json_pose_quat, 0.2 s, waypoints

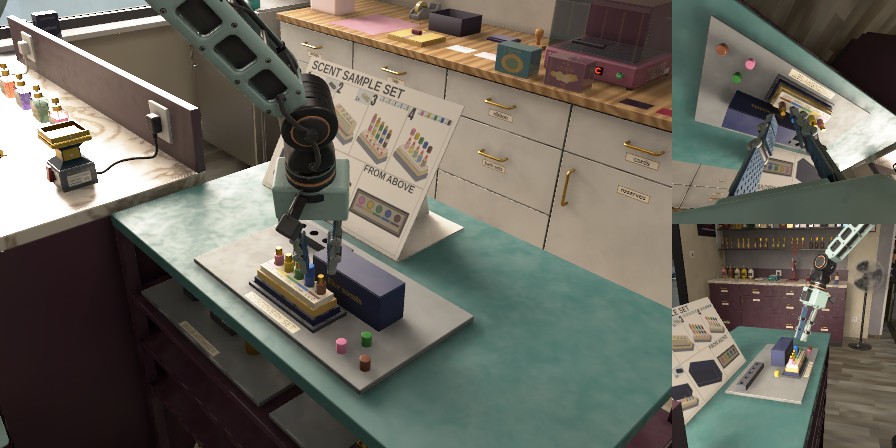R 548 -24 126, 23 25 -94, -76 65 -1, 28. Camera 90 -673 645, 52 69 -50, 80 -60 1
{"arm": {"position": [0.548, -0.024, 0.126], "rotation": [0.160, -0.415, 0.893, 0.068], "gripper": 0.028}}

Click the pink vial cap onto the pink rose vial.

{"arm": {"position": [0.539, -0.064, 0.123], "rotation": [0.156, -0.352, 0.921, 0.058]}}
